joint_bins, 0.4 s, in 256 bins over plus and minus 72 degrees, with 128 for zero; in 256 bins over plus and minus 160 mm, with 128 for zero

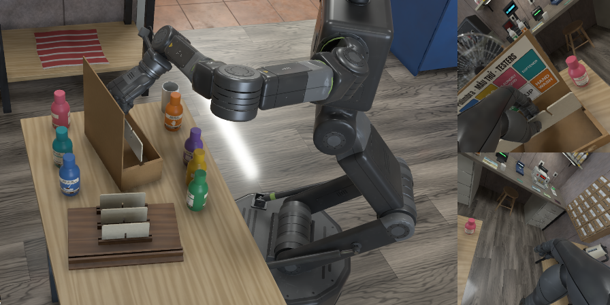R joints 118 19 -79 86 -102 96 -115, 517 -31 382, 0 0 -100, 100 0 0, 96, tips 15 -12 123, 21 106 124, 4 106 125, -13 107 122, -28 104 102. L joints 110 47 -115 108 55 -83 105, 533 285 128, 7 6 -100, -76 -64 -9, 0, tips 15 -40 124, 23 -54 125, 6 -54 125, -10 -42 56, -22 -42 51. Torso joints 275. Base. Camera 238 1414 1117, 1 -73 -68, -98 -14 14

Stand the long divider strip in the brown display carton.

128 128 128 128 128 128 128 255 128 128 128 128 128 128 128 128 128 128 128 128 128 128 128 124 127 127 127 124 128 131 0 128 128 128 128 128 128 128 128 128 128 127 127 128 128 128 128 128 128 128
